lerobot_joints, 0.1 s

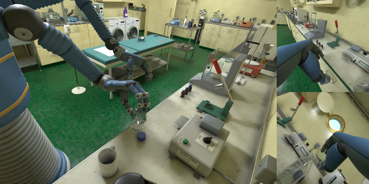R joints 100 -14 28 71 53 92 -60, 868 -144 1050, 44 -69 -58, 68 -18 71, 56, tips 27 33 198, 37 113 200, 7 116 200, -22 107 194. L joints 113 24 28 87 10 16 1, 898 184 1044, 25 -59 -77, -92 -39 0, 104, tips 26 -9 198, 37 -139 200, 7 -140 200, -22 -141 194. Torso joints 399. Camera 801 -706 1541, 8 83 -56, 100 -5 6
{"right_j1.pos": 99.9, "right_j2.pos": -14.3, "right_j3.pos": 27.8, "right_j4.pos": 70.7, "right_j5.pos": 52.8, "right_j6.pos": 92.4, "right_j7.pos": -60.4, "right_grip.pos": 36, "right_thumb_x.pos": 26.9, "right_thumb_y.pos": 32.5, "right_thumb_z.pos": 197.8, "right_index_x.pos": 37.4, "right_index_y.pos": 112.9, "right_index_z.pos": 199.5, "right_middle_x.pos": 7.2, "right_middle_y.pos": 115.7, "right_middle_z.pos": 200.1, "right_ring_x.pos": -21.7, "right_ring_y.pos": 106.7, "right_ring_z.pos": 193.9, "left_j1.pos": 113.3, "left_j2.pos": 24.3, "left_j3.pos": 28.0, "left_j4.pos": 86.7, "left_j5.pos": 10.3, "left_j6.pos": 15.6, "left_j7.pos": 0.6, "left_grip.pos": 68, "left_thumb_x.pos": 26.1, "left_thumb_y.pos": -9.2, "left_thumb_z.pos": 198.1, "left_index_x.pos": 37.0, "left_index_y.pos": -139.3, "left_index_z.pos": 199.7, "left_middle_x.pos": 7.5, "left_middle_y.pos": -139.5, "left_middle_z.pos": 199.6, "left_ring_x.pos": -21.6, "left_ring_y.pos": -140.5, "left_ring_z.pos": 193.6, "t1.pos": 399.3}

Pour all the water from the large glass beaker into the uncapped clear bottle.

{"right_j1.pos": 99.2, "right_j2.pos": -15.4, "right_j3.pos": 26.9, "right_j4.pos": 69.4, "right_j5.pos": 52.8, "right_j6.pos": 93.1, "right_j7.pos": -62.3, "right_grip.pos": 27, "right_thumb_x.pos": 28.4, "right_thumb_y.pos": 59.7, "right_thumb_z.pos": 191.8, "right_index_x.pos": 36.7, "right_index_y.pos": 96.3, "right_index_z.pos": 195.6, "right_middle_x.pos": 7.7, "right_middle_y.pos": 104.1, "right_middle_z.pos": 197.0, "right_ring_x.pos": -21.8, "right_ring_y.pos": 106.6, "right_ring_z.pos": 193.9, "left_j1.pos": 113.3, "left_j2.pos": 24.3, "left_j3.pos": 28.0, "left_j4.pos": 86.7, "left_j5.pos": 10.3, "left_j6.pos": 15.6, "left_j7.pos": 0.6, "left_grip.pos": 68, "left_thumb_x.pos": 26.6, "left_thumb_y.pos": -9.2, "left_thumb_z.pos": 198.1, "left_index_x.pos": 37.0, "left_index_y.pos": -139.5, "left_index_z.pos": 199.7, "left_middle_x.pos": 7.5, "left_middle_y.pos": -139.7, "left_middle_z.pos": 199.6, "left_ring_x.pos": -21.5, "left_ring_y.pos": -140.6, "left_ring_z.pos": 193.5, "t1.pos": 399.3}
